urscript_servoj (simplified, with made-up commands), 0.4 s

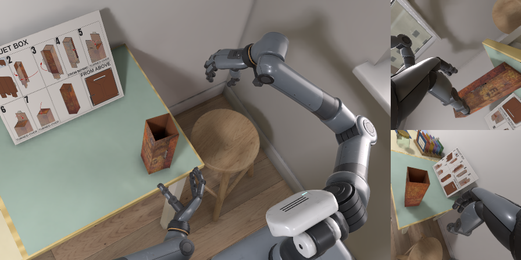R joints 37 61 -16 116 74 -81 7, 579 -216 342, 0 -1 -100, 78 63 0, 40, tips 17 18 124, 26 75 124, 6 75 124, -15 76 121. L joints 40 59 -95 138 115 55 -164, 408 5 163, 100 -10 1, 10 100 2, 93, tips 17 9 123, 28 -98 126, 6 -103 124, -18 -103 122. Torso joints 763. Base. Camera 35 371 1482, 33 -33 -88, -50 -85 13
right: servoj([0.6456, 1.0569, -0.2812, 2.0184, 1.2936, -1.4188, 0.1184])
right: rq_move(148)
right: set_thumb([0.017, 0.018, 0.124])
right: set_index([0.026, 0.075, 0.124])
right: set_middle([0.006, 0.075, 0.124])
right: set_ring([-0.015, 0.076, 0.121])
left: servoj([0.6988, 1.0283, -1.6496, 2.4067, 2.0115, 0.9641, -2.8654])
left: rq_move(8)
left: set_thumb([0.017, 0.009, 0.123])
left: set_index([0.028, -0.098, 0.126])
left: set_middle([0.006, -0.103, 0.124])
left: set_ring([-0.018, -0.103, 0.122])
set_torso([0.763])
set_base([0.000, 0.000, 0.0000])

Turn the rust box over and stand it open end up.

halt
